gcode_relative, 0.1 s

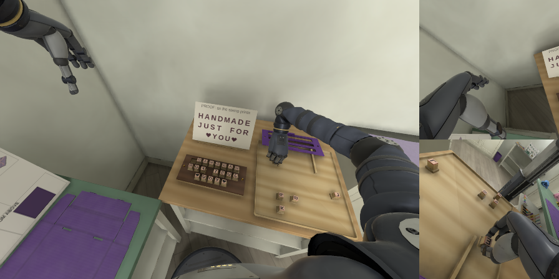R 451 -392 48, 0 0 -100, -93 37 0, 5, tips 15 32 124, 16 60 125, 6 43 73, -10 40 65, -21 39 59. L 537 202 474, 0 0 -100, -100 0 0, 96, tips 15 12 123, 21 -106 124, 4 -106 125, -13 -107 122, -28 -104 102. Base. Camera 126 -16 665, 63 -13 -77, -21 -98 0

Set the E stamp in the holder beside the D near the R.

T1 G91 G1 X2.5 Y11.2 Z10.2 A0.0 B0.0 C-5.8 S0.0
T1 M100 (middle) 0.0 0.2 -1.1
T1 M100 (ring) 0.0 0.0 -1.2
T1 M100 (little) 0.0 0.0 -1.2
